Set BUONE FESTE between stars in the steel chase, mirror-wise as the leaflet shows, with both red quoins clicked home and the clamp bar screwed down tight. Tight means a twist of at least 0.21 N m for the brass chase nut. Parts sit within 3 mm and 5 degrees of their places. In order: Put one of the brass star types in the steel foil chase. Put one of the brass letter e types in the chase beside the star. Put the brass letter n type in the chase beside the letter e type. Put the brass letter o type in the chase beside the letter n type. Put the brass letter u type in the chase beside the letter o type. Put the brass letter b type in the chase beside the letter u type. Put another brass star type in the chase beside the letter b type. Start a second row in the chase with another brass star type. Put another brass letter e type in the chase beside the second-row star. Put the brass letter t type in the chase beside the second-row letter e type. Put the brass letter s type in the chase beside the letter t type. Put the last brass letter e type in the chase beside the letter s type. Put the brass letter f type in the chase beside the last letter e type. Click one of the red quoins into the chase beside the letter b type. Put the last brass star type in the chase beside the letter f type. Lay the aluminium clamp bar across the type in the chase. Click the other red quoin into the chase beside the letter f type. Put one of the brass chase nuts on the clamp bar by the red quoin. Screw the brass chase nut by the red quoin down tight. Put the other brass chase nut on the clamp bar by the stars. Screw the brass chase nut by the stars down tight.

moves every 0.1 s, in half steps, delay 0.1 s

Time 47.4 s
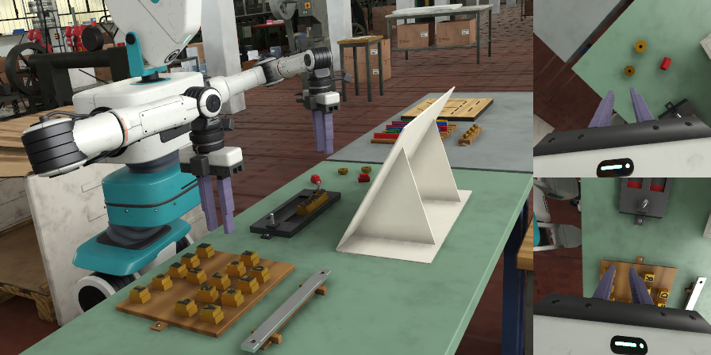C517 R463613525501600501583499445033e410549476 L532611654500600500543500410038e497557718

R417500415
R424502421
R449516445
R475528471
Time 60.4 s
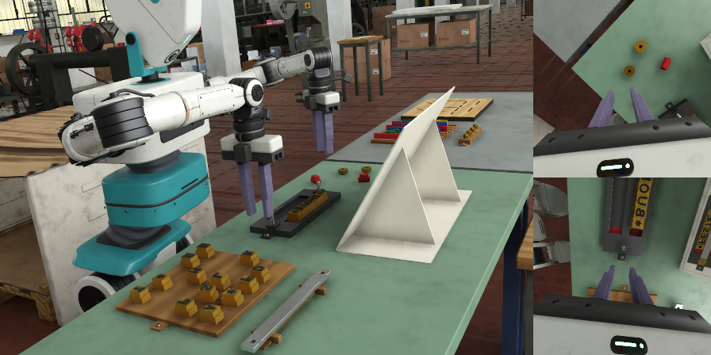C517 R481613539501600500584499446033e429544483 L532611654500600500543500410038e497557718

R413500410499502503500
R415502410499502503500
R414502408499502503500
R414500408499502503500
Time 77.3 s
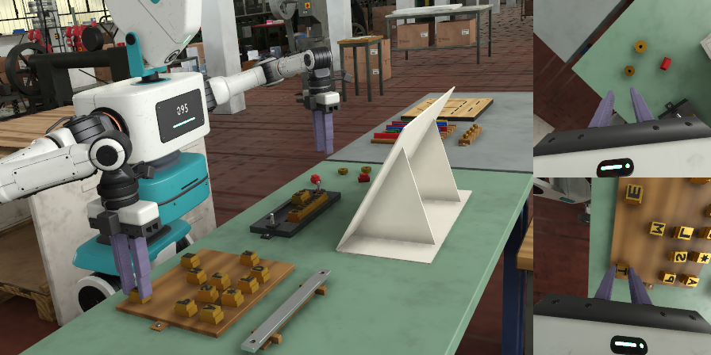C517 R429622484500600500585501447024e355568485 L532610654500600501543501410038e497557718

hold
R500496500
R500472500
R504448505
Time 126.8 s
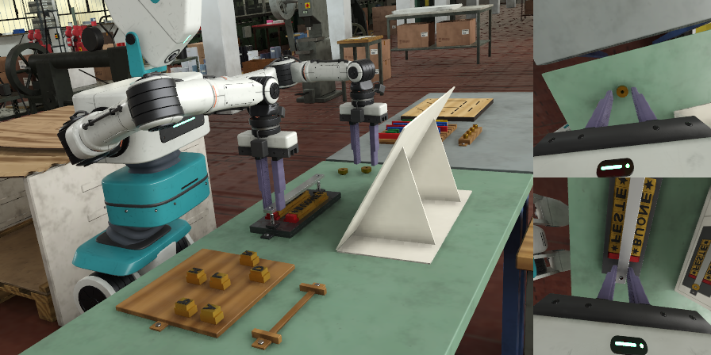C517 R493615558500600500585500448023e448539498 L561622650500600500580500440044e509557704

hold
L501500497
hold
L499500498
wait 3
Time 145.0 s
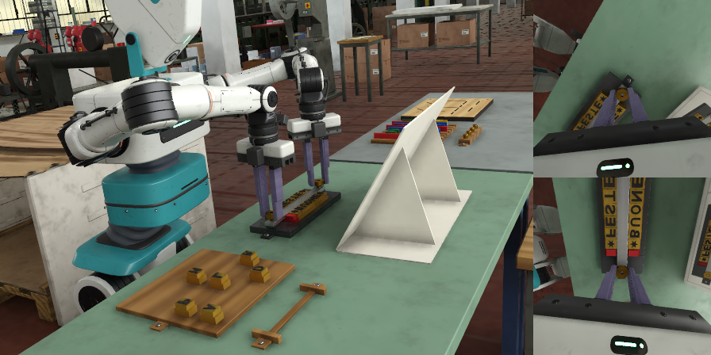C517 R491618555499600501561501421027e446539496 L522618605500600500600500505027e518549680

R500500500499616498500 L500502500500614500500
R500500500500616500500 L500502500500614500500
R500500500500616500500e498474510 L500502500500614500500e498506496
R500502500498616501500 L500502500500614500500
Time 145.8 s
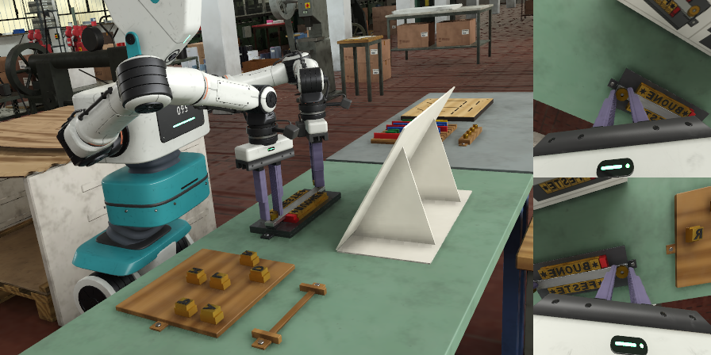C517 R491618555500600501410501457027e444529500 L522618605500600500487500401027e519552680

R500502500500616500500 L500502500500614500500
R500502500500608500514 L500502500500614500500e501504497
R500502500498566501511 L500502500500614500500
R500500500500520500500 L500502500500606500514
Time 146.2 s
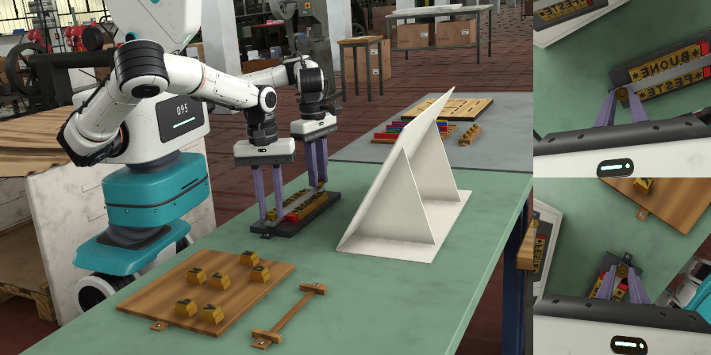C517 R491618555500600500403500525027e444524503 L522619605500600500422500437027e519553680

R500500500500490500500 L500502500500564500511
R500500500500468500500
R500500500500432500500 L500502500500490500500
R500500500500400500500 L500500500500468500500e499494503
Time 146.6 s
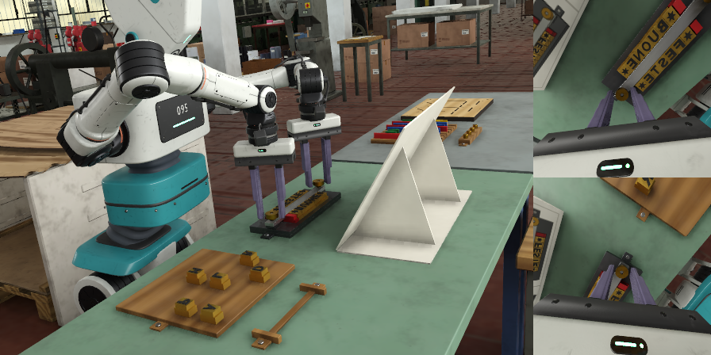C517 R491619555500600500401500511038e444525503 L522619605500600500404500471038e519555680

R500500500500386500500 L499500498500434500500
R500500500500384500500 L500498500500400500500e498488501
R502500499500384500500 L502500499500386500500
R500500500500384500500e503518492 L502500499500384500500
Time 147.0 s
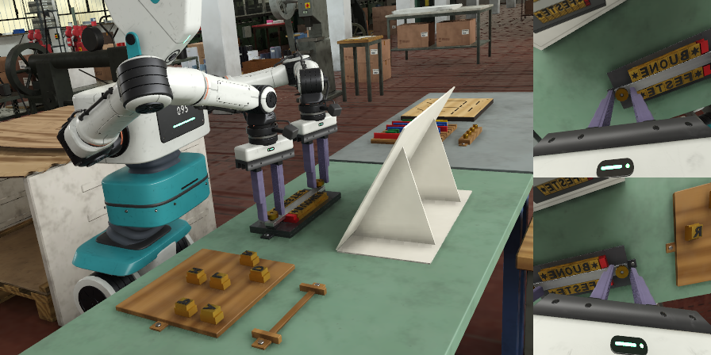C517 R491619555500600500435500424038e445532499 L522619605500600500445500416038e519553680

R500500500500384500500 L500500500500384500500
R500500500500384500500 L500500500500384500500
R500500500500384500500 L500500500500382500500e498488496
R500500500500384500500 L500500500502382499500
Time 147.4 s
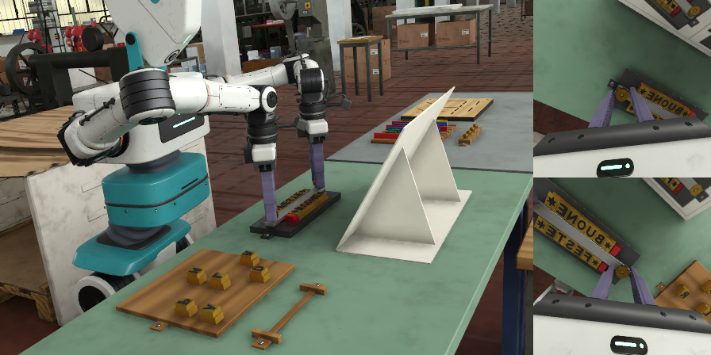C517 R491618555500600500519500402038e446537497 L522619605500600500531500405038e519551680

R500500500500384500500 L500498500502384499500
R500502500500384500500e502516495 L500500500500384500500e498490501
R500500500500384500500 L500500500500384500500
R500500500500382500500 L498500501500384500500
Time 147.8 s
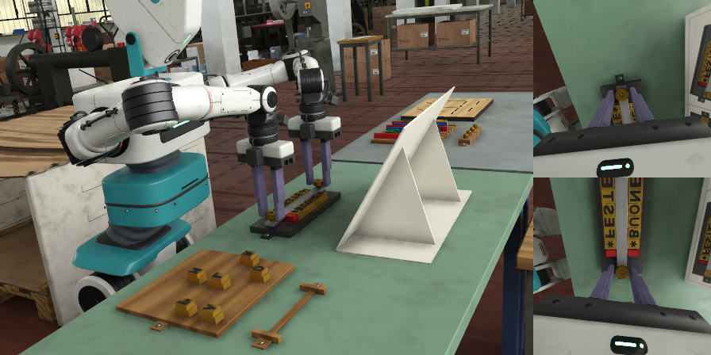C517 R491619555500600500583500444038e446540496 L522619605500600500589500455038e519550680

R500500500500382500500 L500502500500384500500e498490501
R500502500501384502500 L500500500500384500500
R500500500500384500500e505512502 L500498500500384500500
R500500500500384500500 L500500500500384500500
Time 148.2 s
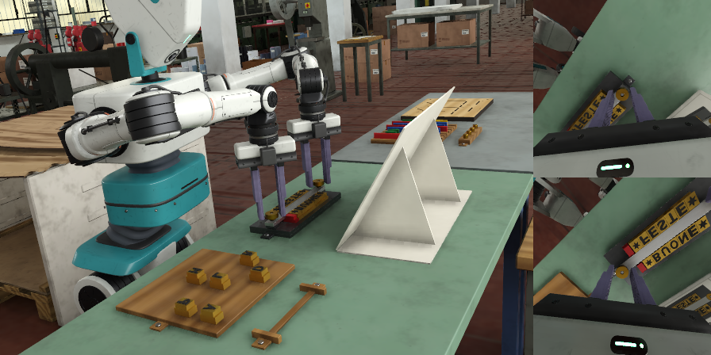C517 R491619555500600500595500530038e447544495 L522619605500600500591500541038e518548680

R500498500500384500500 L500500500500382500500e497488499
R500500500500384500500 L500500500500382500500
R500502500500384500500e503510501 L500500500500384500500e498488501
R500502500498384501500 L500500500500384500500
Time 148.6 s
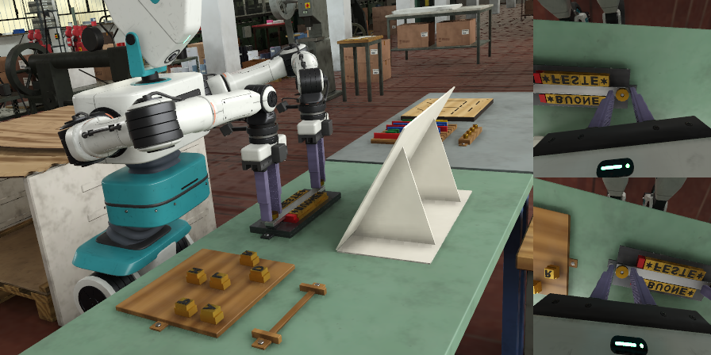C517 R491619555500600500526500597038e447548494 L522619605500600500514500599038e518545680

R500500500500384500500 L500500500500384500500e496484502
R500500500500392500500 L500500500498384501500
R500500500500432500500 L500500500500384500500
R501500502500476500480 L500500500500392500480
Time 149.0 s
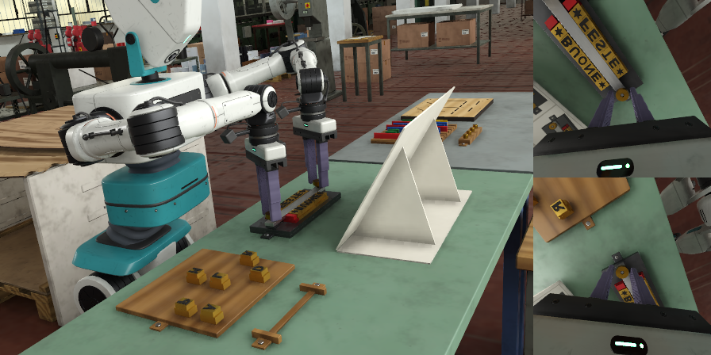C517 R491619555500600500457500590038e447550494 L522619605500600500440500580038e517543680

L500500500500434500500
L500500500500478500500e498492501
R500500500
L500500500
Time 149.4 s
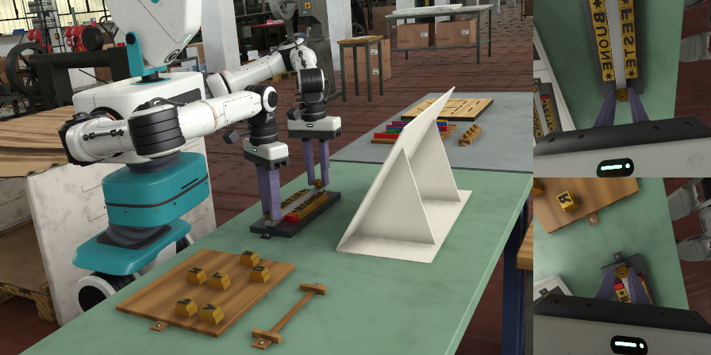C517 R491619555500600500453500588027e448550494 L522619605500600500413500549027e517542679

hold
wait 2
R500500500500548500500 L500500500500546500500
R500500500500594500500e499486503 L500500500500594500500
R500500500500608500500 L500500500500608500500
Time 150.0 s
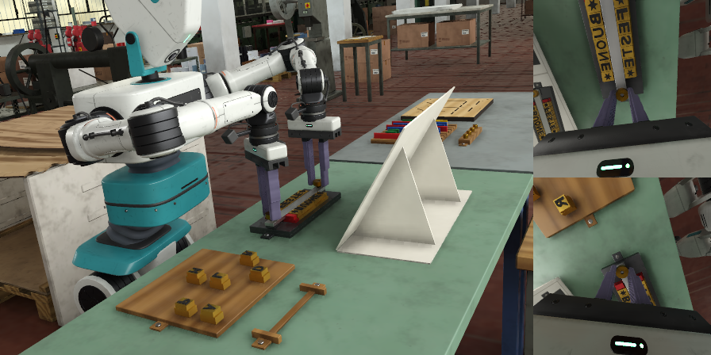C517 R491619555500600500467500594027e448550494 L522619605500600500421500561027e517542679

R500500500500610500500 L500500500500610500500e501506502
R500500500500610500500 L500500500500610500500
R500500500500610500500 L500500500500610500500
R500500500500610500500e500482506 L500500500500610500500
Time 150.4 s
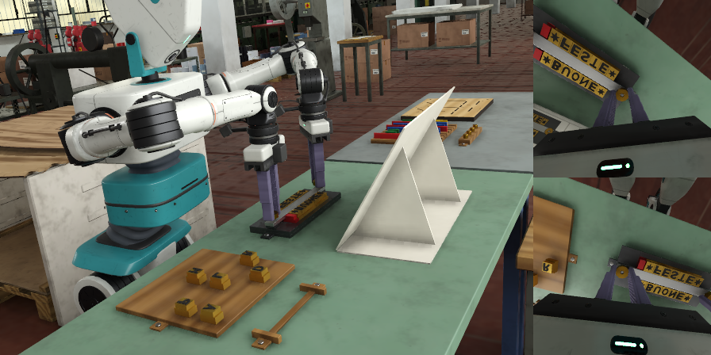C517 R491619555500600500557500582027e447547494 L522619605500600500503500600027e518545680

R500500500500610500500 L500500500500610500500
R500500500500610500500 L500500500500610500500e502508499
R500500500500610500500 L500500500500610500500
R500500500500610500500 L500500500500610500500
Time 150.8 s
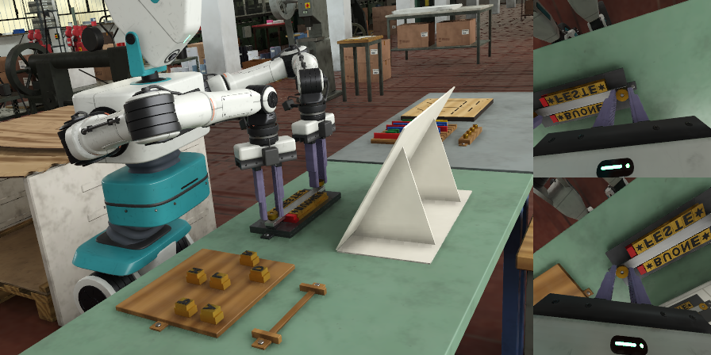C517 R491619555500600500599500512027e446543495 L522619605500600500577500564027e518548680

R500500500500610500500e499480507 L500500500500610500500e502506499
R500500500500610500500 L500500500500610500500
R500500500500610500500 L500500500500610500500
R500500500500610500500 L500500500500610500500e501506497
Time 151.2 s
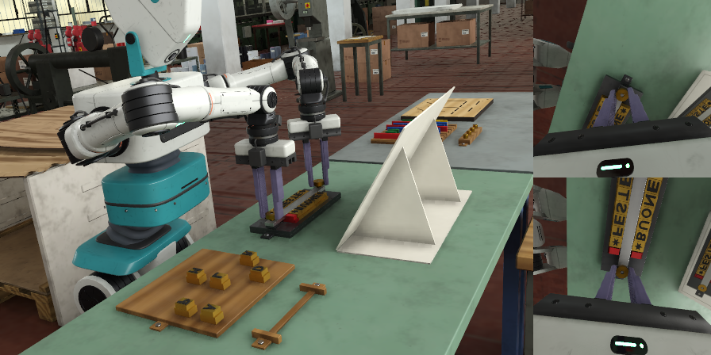C517 R491619555500600500581500442027e446540496 L522619605500600500600500495027e518549680

R500500500500610500500 L500500500500610500500
R500500500500610500500e498478510 L500500500500610500500
R500500500500610500500 L500500500500610500500
R500500500500610500500 L500500500500610500500e501504497
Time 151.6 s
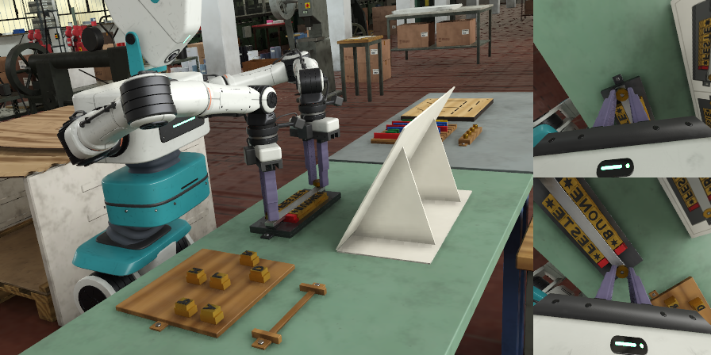C517 R491619555500600500510500401027e445536497 L522619605500600500563500422027e519551680

R500500500500610500500 L500500500500610500500
R500500500500610500500 L500500500500610500500
R500500500500610500500e496476512 L500500500500610500500e501504497
R500500500500610500500 L500500500500610500500
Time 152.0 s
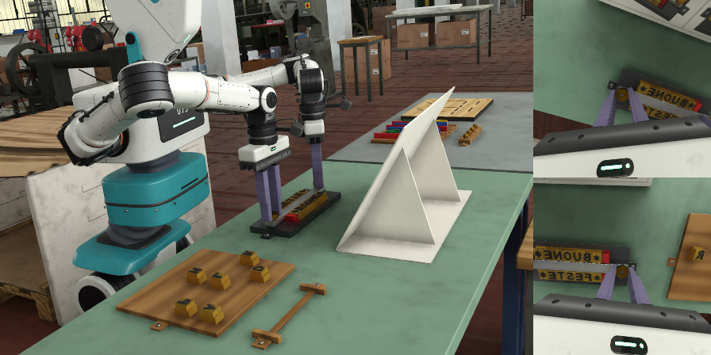C517 R491619555500600500425500434027e445531500 L522619605500600500473500404027e519553680

R500500500500610500500 L500500500500610500500
R500500500500610500500 L500500500500610500500e501506497
R500500500500602500514 L500500500500602500515
R500500500500562500511 L500500500500562500511
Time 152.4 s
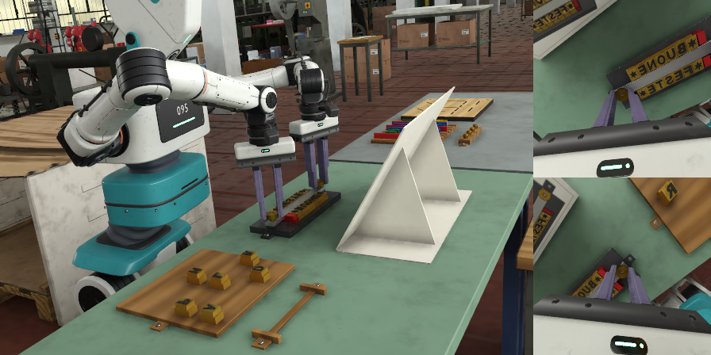C517 R491619555500600500400500502027e444527502 L522619605500600500415500447027e519554680

L500500500500518500500
R500500500500490500500 L500500500500490500500
R500500500500468500500 L500500500500470500500
R500500500500432500500e501510493 L500500500500434500500e500490500
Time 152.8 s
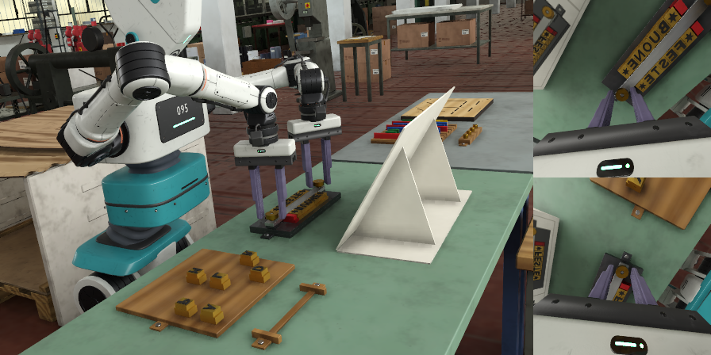C517 R491619555500600500403500526041e444525503 L522619605500600500405500469038e519555680

R500500500500400500500 L500500500500400500500
R500500500500386500500 L500500500500386500500
R500500500500384500500 L500500500500382500500e499494498
R502500499500384500500 L500500500500382500500
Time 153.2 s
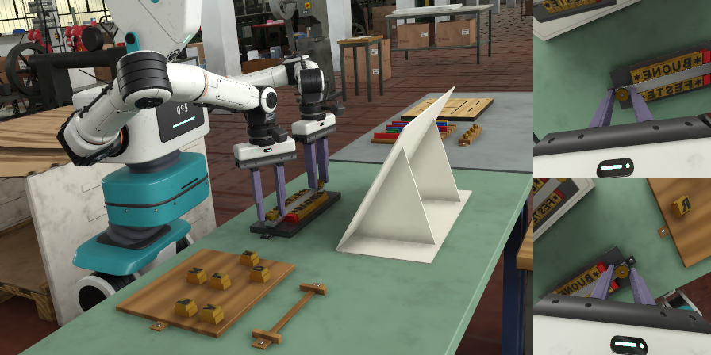C517 R491619555500600500414500449038e445531499 L522619605500600500455500411038e519553680

R500500500500384500500 L500500500500384500500e498488496
R500500500500384500500 L500500500502384499500
R500500500500384500500e501516491 L500498500502384499500
R500500500500384500500 L498500501500384500500
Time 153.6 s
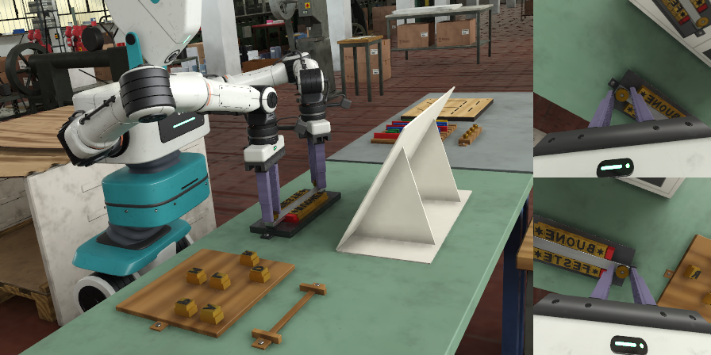C517 R491619555500600500475500403038e446535498 L522619605500600500531500405038e519551680

R500500500500384500500 L500500500500384500500e499494503
R500502500500384500500 L500500500500384500500
R500500500501384502500 L500500500500384500500e498490501
R500500500501384502500 L500500500500384500500
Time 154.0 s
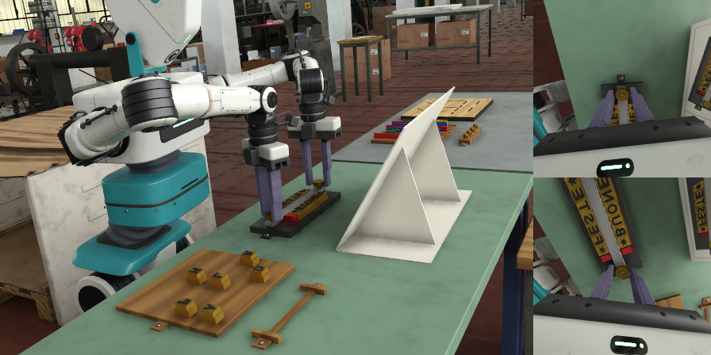C517 R491619555500600500559500420038e446539496 L522619605500600500594500465038e519550680

R500500500500384500500e500514496 L500500500500382500500e499488498
R500500500500382500500 L500500500500382500500
R500500500500382500500 L500500500500384500500e498490501
R500500500500384500500 L500500500500384500500
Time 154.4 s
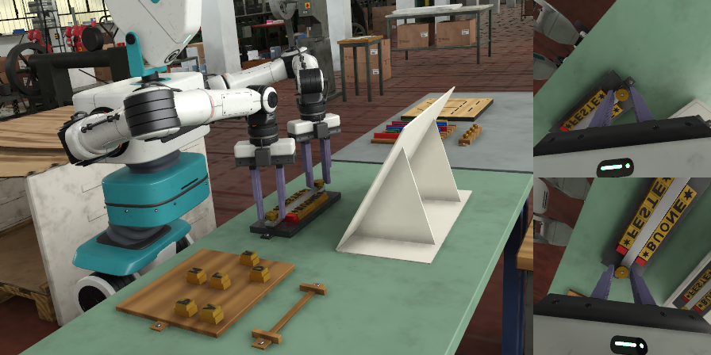C517 R491619555500600500600500508038e447544495 L522619605500600500579500561038e518547680

R500500500500384500500 L500500500500384500500e497488499
R500500500500384500500 L500500500500384500500
R500502500500384500500e502508499 L500500500500384500500
R500500500500384500500 L500500500498384501500
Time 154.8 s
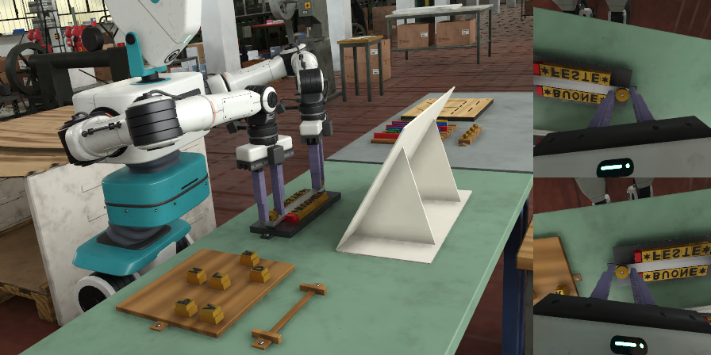C517 R491619555500600500565500576038e447547494 L522619605500600500514500599038e518545680

R500500500498384501500 L500500500498384501500e496486500
R500500500498384501500 L500500500500384500500
R500500500500392500480 L500500500500392500480
R500500500500432500500 L500500500500432500500
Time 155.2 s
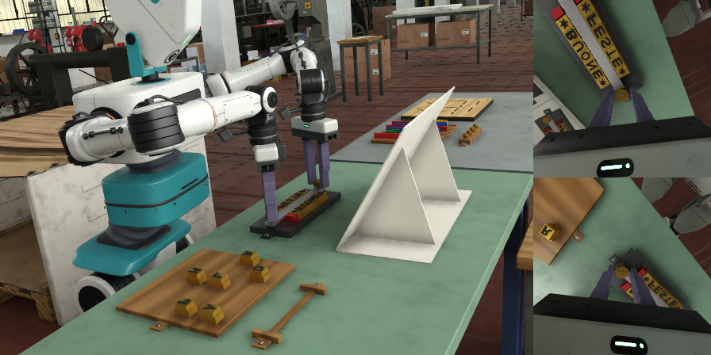C517 R491619555500600500482500598038e448549494 L522619605500600500431500573038e517543679

hold
R500500500
R500500500500500500500
L500500500500500500500
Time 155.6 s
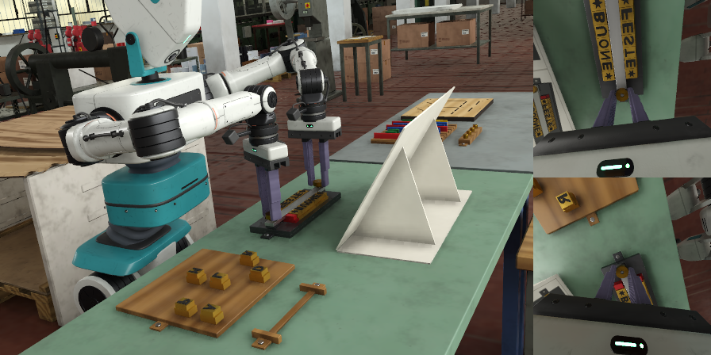C517 R491619555500600500453500588027e448551494 L522619605500600500413500549027e517542679

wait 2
R500500500500548500500e499488503 L500500500500546500500e500500500
R500500500500594500500 L500500500500594500500
R500502500500608500500 L500500500500610500500
R500502500500610500500 L500500500500610500500e503510501
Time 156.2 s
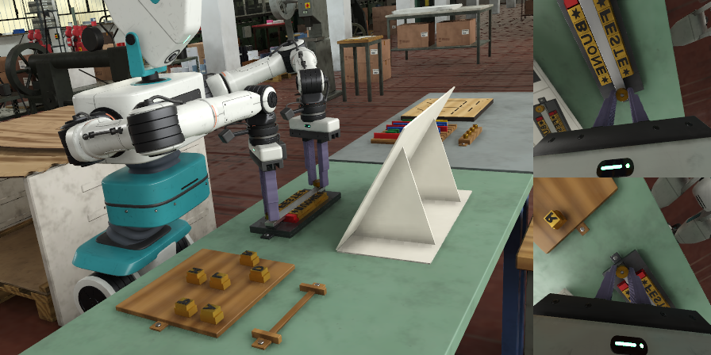C517 R491619555500600500487500599027e447549494 L522619605500600500435500576027e517543680

R500502500500610500500 L500500500500610500500
R500502500500610500500e500484504 L500500500500610500500
R500502500500610500500 L500500500500610500500
R500500500500610500500 L500500500500610500500e502506499
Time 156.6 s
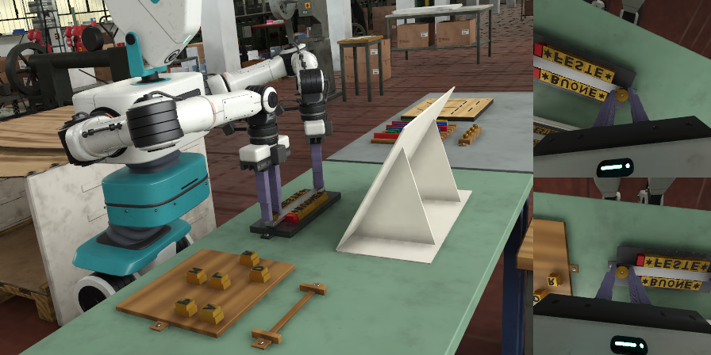C517 R491619555500600500573500568027e447546495 L522619605500600500525500597027e518547680

R500500500500610500500 L500500500500610500500
R500502500500610500500 L500500500500610500500
R500502500500610500500e497484503 L500500500500610500500e501508497
R500502500500610500500 L500500500500610500500
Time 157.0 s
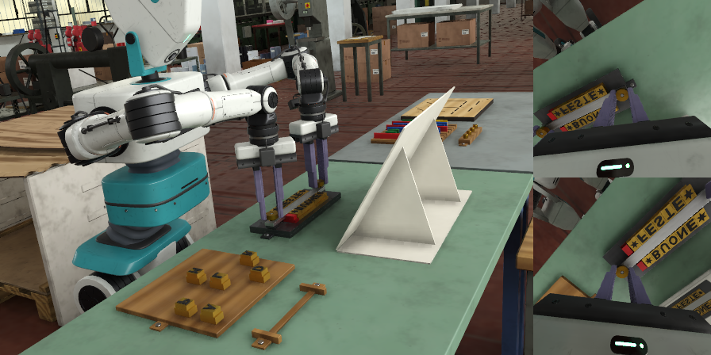C517 R491619555499600500600501501027e447544495 L522619605500600500583500555027e518548680

R500502500500610500500 L500500500500610500500
R501502502500610500500 L500500500500610500500e501504497
R501502502500610500500 L500500500500610500500
R500502500500610500500e497478508 L499500498500610500500
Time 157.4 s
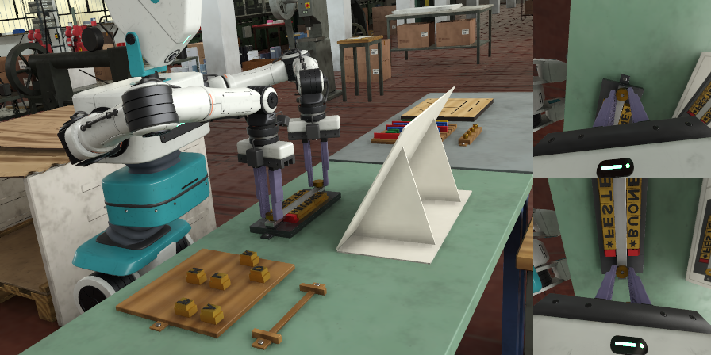C517 R491619555500600500559501419027e446540496 L522619605500600500593500464027e519550680

R500502500500610500500 L499500498500610500500
R500502500500610500500 L499500498500610500500e501504497
R500502500500610500500 L500500500500610500500
R500502500500610500500 L500500500500610500500
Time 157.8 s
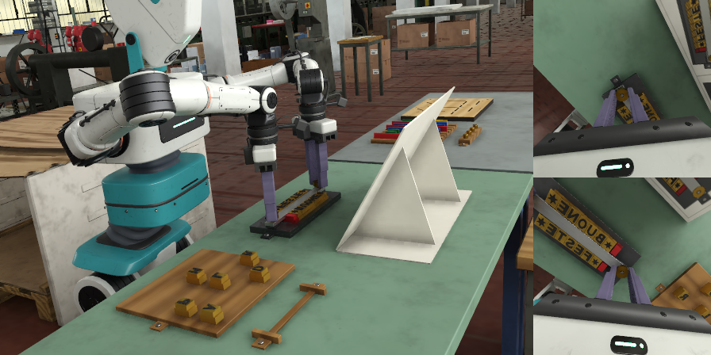C517 R491619555500600501479501402027e445535498 L522619605500600500535500406027e519552680

R500502500500610500500 L500500500500610500500e501506497
R500502500500610500500 L500500500500610500500
R500502500500610500500e498472516 L500500500500610500500
R500502500500608500500 L500500500500610500500
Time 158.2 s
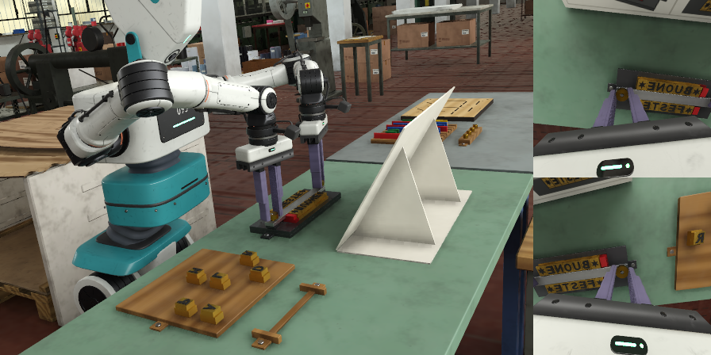C517 R491619555500600501418501442027e445532499 L522619605500600500463500407027e519553680

R500502500500608500500 L500500500500610500500e500500496
R500502500500602500514 L500500500500602500515
R500502500500564500511 L500500500500564500511
R500500500500518500500 L500500500500518500500
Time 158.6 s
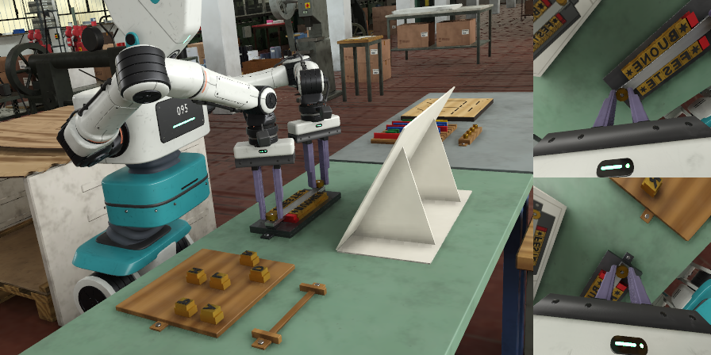C517 R491619555501600500403500526027e444525503 L522619605500600500405500469027e519554680

R500500500500488500500 L500500500500488500500
R500500500500468500500 L500500500500470500500
R500500500500434500500 L500500500500434500500
R500500500500400500500 L500500500500400500500e499490498
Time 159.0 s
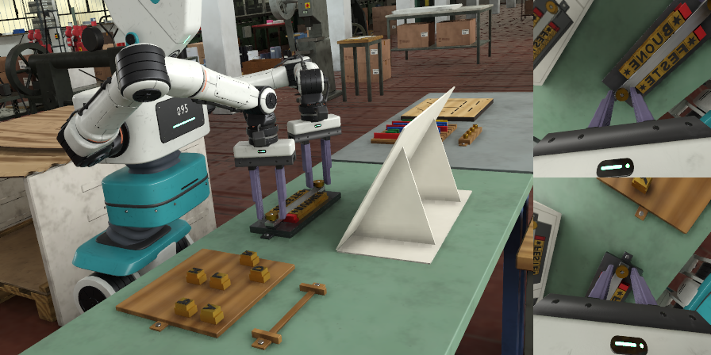C517 R491619555500600500401500511038e444527501 L522619605500600500410500456038e519555680

R500500500500386500500 L500500500500386500500
R502500499500384500500 L500500500500384500500
R500500500500384500500 L500500500500384500500e499492498
R500500500500384500500 L500500500500384500500
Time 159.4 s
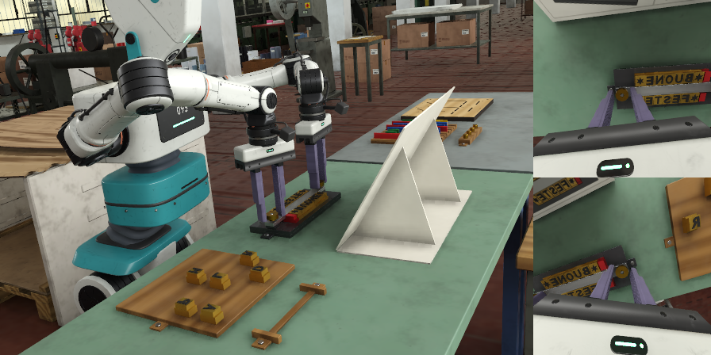C517 R491619555500600500427500431038e445533498 L522619605500600500475500403038e519553680

R500500500500384500500e502516495 L500500500500382500500
R500500500500384500500 L500500500500382500500e498490501
R500500500500384500500 L500500500500384500500
R500500500500384500500 L500500500500384500500
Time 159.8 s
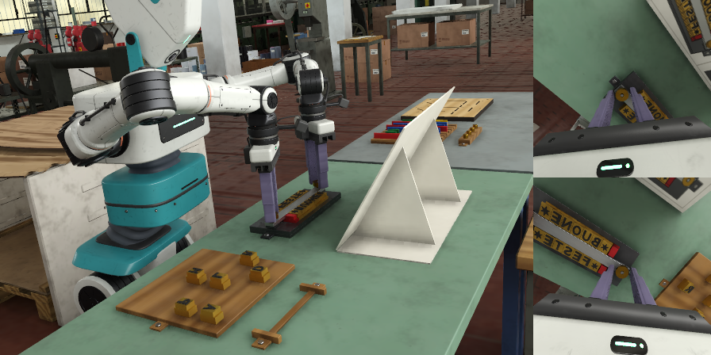C517 R491619555500600500508500400038e446537497 L522619605500600500561499421038e519551680

R500502500500384500500 L500500500501384502500e499492498
R500500500500382500500 L500500500501384502500
R500500500500382500500 L500500500500384500500e497486499
R500500500500384500500e500512496 L500500500500384500500
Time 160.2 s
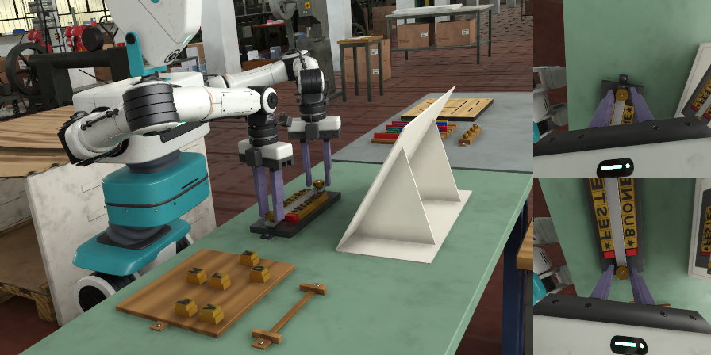C517 R491619555500600500576500435038e446541496 L522619605500600500599500486038e519550680

R500500500501384502500 L500500500500384500500
R500500500500384500500 L500500500500384500500
R500502500500384500500 L500500500500384500500
R500500500500384500500e502510499 L500500500500382500500e497486499
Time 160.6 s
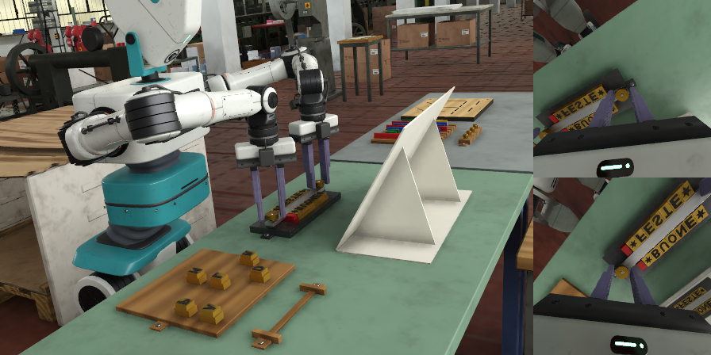C517 R491619555500600500598500519038e447545495 L522619605500600500573500568038e518548680

R500500500500384500500 L500500500500382500500
R500500500500384500500 L500500500500384500500
R500500500498384501500 L500500500500384500500e497488499
R500500500498384501500 L500500500498384501500
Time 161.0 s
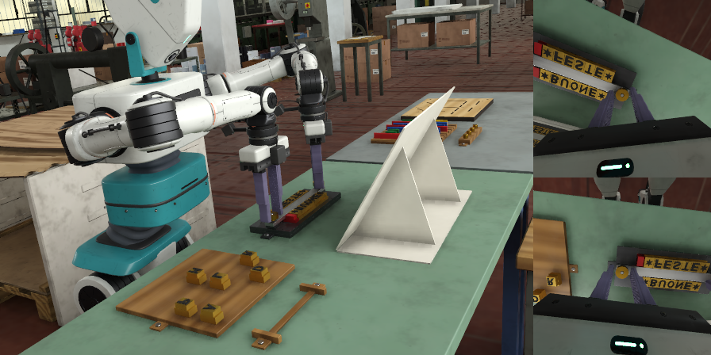C517 R491619555500600500537500593038e447549494 L522619605500600500481500598038e518544679

R500500500500382500500e503508501 L500500500498384501500
R500500500500392500480 L500500500500392500480
R500500500500434500500 L499498498500434500500
R500502500500476500500 L500500500500478500500
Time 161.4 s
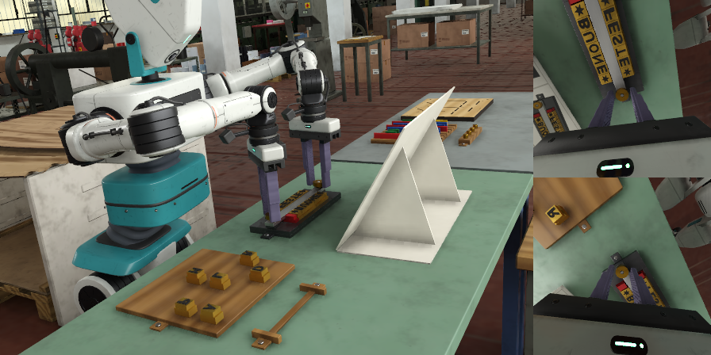C517 R491619555500600500462500593038e447550494 L522619605500600500418500558038e517543679

L501502502500496500500
R500500500 Le498494501
hold
hold
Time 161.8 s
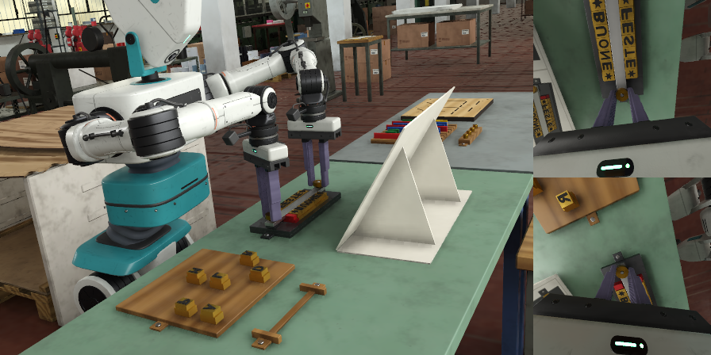C517 R491619555500600500453500588027e448551494 L522619605500600500413500549027e517542679

hold
R500500500500548500500 L500500500500548500500
R500500500500596500500 L500502500500594500500
R500500500500608500500e499484503 L500502500500608500500e503510501
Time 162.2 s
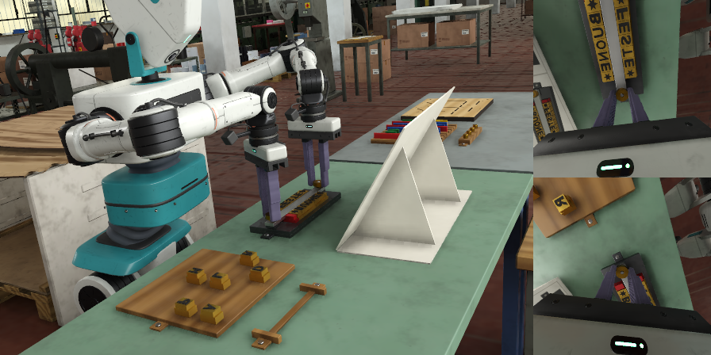C517 R491619555500600500466500594027e448550494 L522619605500600500421500562027e517543679

R500500500500608500500 L500502500500610500500
R500500500500610500500 L500502500500610500500
R500500500500610500500 L500502500500610500500e502508499
R500500500500610500500 L500502500500610500500
